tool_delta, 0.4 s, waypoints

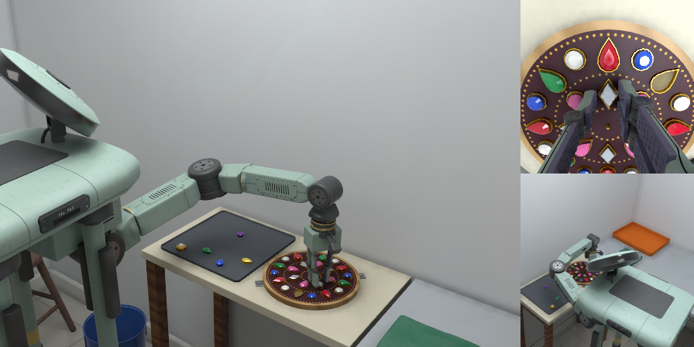R 173 867 1293, 1 100 0, -94 0 -34, 25. Base. Camera 913, 1 41 91, 100 -2 0

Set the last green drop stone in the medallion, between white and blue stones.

R386598475499499478500
